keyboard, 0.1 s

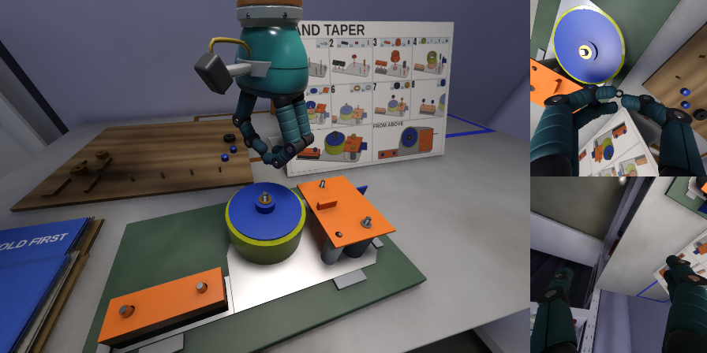R 331 -21 6, 26 94 22, -66 1 75, 126, tips 0 -75 146, 12 74 147, -12 74 147. L 4 145 218, 0 100 -1, -73 1 68, 4, tips 0 12 129, 12 -10 131, -12 -8 130. Base. Head 28 40. Camera 254, 0 64 77, 100 0 0

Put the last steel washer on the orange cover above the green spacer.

L> d22 r2 s7 q2 x2
